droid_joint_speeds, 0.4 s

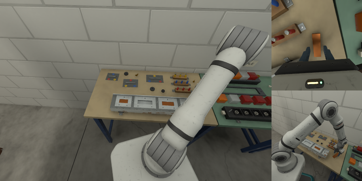R joints 57 44 105 0 32 -19, 346 -446 38, 0 0 -100, -62 -78 0, 46. Torso joints 572. Base. Head -15 52. Camera -4 130 747, 60 -17 -78, -27 -96 0

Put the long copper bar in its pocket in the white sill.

[0.00, 0.07, -0.01, 0.00, -0.06, 0.06, 0.58, 0.000, 0.000, 0.000, 0.000, 0.00, 0.00]
